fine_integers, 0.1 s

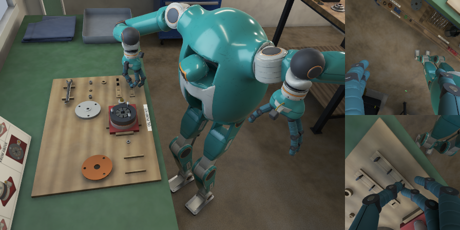R 276 -255 53, 0 1 -100, -36 93 0, 9, tips 0 -8 147, 12 31 147, -12 4 144. L 233 399 265, 1 0 -100, 0 -100 0, 126, tips 0 75 145, 12 -74 147, -12 -74 147. Base. Camera 825 577 822, -51 -51 -69, -75 65 7
27565,-25510,5314,-5714,30843,82,857,0,-822,14678,1152,3105,14650,-1151,385,14412,23288,39862,26499,-31381,7,-164,12610,0,7514,14545,1152,-7405,14655,-1151,-7405,14655,0,0,0

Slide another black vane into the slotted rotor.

29340,-23504,7735,-7353,30530,-60,0,0,-266,14629,1151,3147,14643,-851,41,14218,23306,39887,26488,-31383,7,-163,12610,0,7515,14544,1151,-7405,14655,-1152,-7405,14655,-6,-16,0
